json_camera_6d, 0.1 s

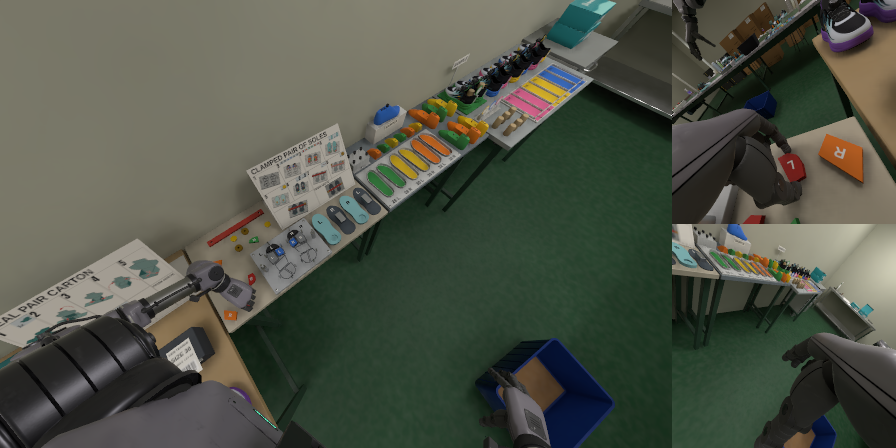R 389 436 565, 0 44 90, 53 -76 37, 96, tips 15 -12 123, 26 105 124, 5 106 125, -16 106 122, -40 102 103. L -344 300 859, 0 44 90, -86 -46 23, 24, tips 15 -18 125, 23 -72 126, 5 -43 74, -11 -40 66, -27 -37 59. Base. Head 32 64. Camera 918, 0 -44 -90
{"right": {"position": [0.389, 0.436, 0.565], "rotation": [-0.849, -0.475, 0.232, 0.529, -0.762, 0.373], "gripper": 0.096, "thumb": [0.015, -0.012, 0.123], "index": [0.026, 0.105, 0.124], "middle": [0.005, 0.106, 0.125], "ring": [-0.016, 0.106, 0.122], "little": [-0.040, 0.102, 0.103]}, "left": {"position": [-0.344, 0.300, 0.859], "rotation": [-0.516, 0.768, -0.379, -0.856, -0.463, 0.228], "gripper": 0.024, "thumb": [0.015, -0.018, 0.125], "index": [0.023, -0.072, 0.126], "middle": [0.005, -0.043, 0.074], "ring": [-0.011, -0.040, 0.066], "little": [-0.027, -0.037, 0.059]}, "base": [0.000, 0.000, 0.000], "head": [0.557, 1.116]}

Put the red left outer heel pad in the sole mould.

{"right": {"position": [0.389, 0.436, 0.565], "rotation": [-0.849, -0.475, 0.232, 0.528, -0.763, 0.373], "gripper": 0.096, "thumb": [0.015, -0.012, 0.123], "index": [0.026, 0.105, 0.124], "middle": [0.005, 0.106, 0.125], "ring": [-0.016, 0.106, 0.122], "little": [-0.040, 0.102, 0.103]}, "left": {"position": [-0.344, 0.300, 0.859], "rotation": [-0.516, 0.768, -0.378, -0.856, -0.464, 0.227], "gripper": 0.022, "thumb": [0.015, -0.020, 0.124], "index": [0.023, -0.069, 0.126], "middle": [0.005, -0.043, 0.074], "ring": [-0.011, -0.040, 0.065], "little": [-0.027, -0.038, 0.059]}, "base": [0.000, 0.000, 0.000], "head": [0.557, 1.116]}
